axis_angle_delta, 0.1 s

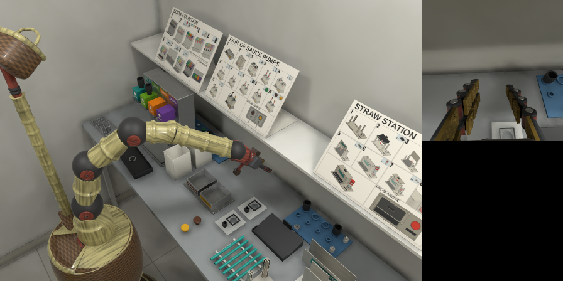R 770 -285 211, 66 1 -75, -1 -100 -2, 48. Base. Camera -144 -1072 1398, 46 60 -65, 78 -62 -2

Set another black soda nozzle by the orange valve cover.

position: 2.8 -5.8 -2.9; rotation: -0.39 0.52 -0.76 0.7
base: 0.0 0.0 0.0
